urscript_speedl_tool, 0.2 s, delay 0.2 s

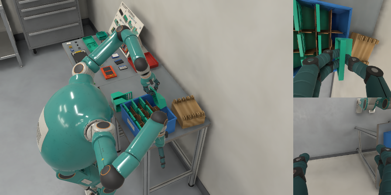R 52 1158 818, -1 100 0, -34 0 94, 126, tips 0 -75 146, 12 74 147, -12 74 147. L 45 1164 1247, 30 94 16, 79 -34 51, 0, tips 0 9 145, 12 -7 146, -12 -6 147. Base. Camera 2201, 0 70 72, 100 0 0

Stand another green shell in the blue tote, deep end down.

speedl(in_tool([0.000, 0.000, 0.000, 0.00, 0.00, 0.00]), a=5) # right
rq_move(0) # right
set_thumb([0.000, 0.000, 0.000]) # right
set_index([0.000, 0.000, 0.000]) # right
set_middle([0.000, 0.000, 0.000]) # right
speedl(in_tool([0.003, -0.018, 0.054, 0.00, 0.00, 0.00]), a=5) # left
rq_move(255) # left
set_thumb([0.000, 0.000, 0.000]) # left
set_index([0.000, 0.000, 0.000]) # left
set_middle([0.000, 0.000, 0.000]) # left
set_base([0.000, 0.000, 0.00])
